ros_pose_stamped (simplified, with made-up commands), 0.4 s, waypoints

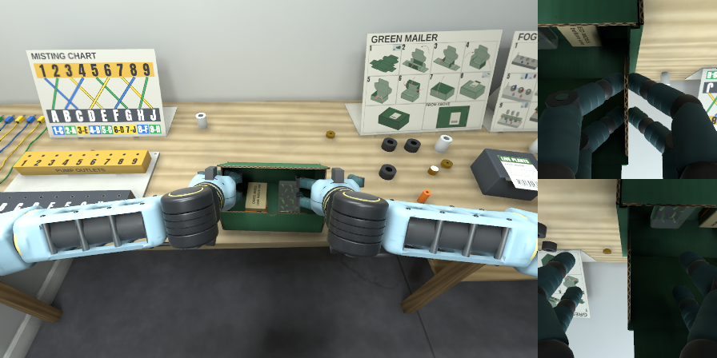R 480 -119 138, 78 -4 -63, 2 100 -3, 92, tips 19 -54 131, 19 54 131, -19 54 131, -19 -54 131. L 500 99 130, 79 -2 -61, 5 100 2, 0, tips 19 6 130, 19 -8 130, -19 -7 131, -19 6 130. Base. Head 0 48. Camera 132 0 558, 66 0 -75, 0 -100 0
right_pose: {position: {x: 0.4803, y: -0.1187, z: 0.1381}, orientation: {x: 0.004, y: 0.901, z: -0.020, w: 0.432}}
right_gripper: {position: 0.0916}
right_thumb: {thumb_x: 0.0187, thumb_y: -0.0541, thumb_z: 0.1310}
right_index: {index_x: 0.0186, index_y: 0.0538, index_z: 0.1314}
right_middle: {middle_x: -0.0186, middle_y: 0.0537, middle_z: 0.1314}
right_ring: {ring_x: -0.0186, ring_y: -0.0539, ring_z: 0.1309}
left_pose: {position: {x: 0.4999, y: 0.0986, z: 0.1300}, orientation: {x: 0.025, y: 0.897, z: -0.001, w: 0.441}}
left_gripper: {position: 0.0000}
left_thumb: {thumb_x: 0.0186, thumb_y: 0.0056, thumb_z: 0.1304}
left_index: {index_x: 0.0186, index_y: -0.0079, index_z: 0.1301}
left_middle: {middle_x: -0.0186, middle_y: -0.0072, middle_z: 0.1307}
left_ring: {ring_x: -0.0186, ring_y: 0.0063, ring_z: 0.1303}
base: {forward: 0.0000, left: 0.0000, turn_left: 0.000}
head: {pan: 0.000, tilt: 0.844}

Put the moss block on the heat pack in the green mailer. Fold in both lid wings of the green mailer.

right_pose: {position: {x: 0.4605, y: -0.1570, z: 0.1512}, orientation: {x: -0.093, y: 0.913, z: -0.068, w: 0.391}}
right_gripper: {position: 0.0920}
right_thumb: {thumb_x: 0.0187, thumb_y: -0.0537, thumb_z: 0.1308}
right_index: {index_x: 0.0186, index_y: 0.0541, index_z: 0.1313}
right_middle: {middle_x: -0.0186, middle_y: 0.0541, middle_z: 0.1314}
right_ring: {ring_x: -0.0186, ring_y: -0.0536, ring_z: 0.1305}
left_pose: {position: {x: 0.5001, y: 0.0986, z: 0.1295}, orientation: {x: 0.024, y: 0.897, z: -0.001, w: 0.441}}
left_thumb: {thumb_x: 0.0187, thumb_y: -0.0056, thumb_z: 0.1253}
left_index: {index_x: 0.0186, index_y: 0.0097, index_z: 0.1204}
left_middle: {middle_x: -0.0186, middle_y: 0.0094, middle_z: 0.1222}
left_ring: {ring_x: -0.0186, ring_y: -0.0114, ring_z: 0.1204}
base: {forward: 0.0002, left: -0.0001, turn_left: 0.000}
head: {pan: 0.001, tilt: 0.842}
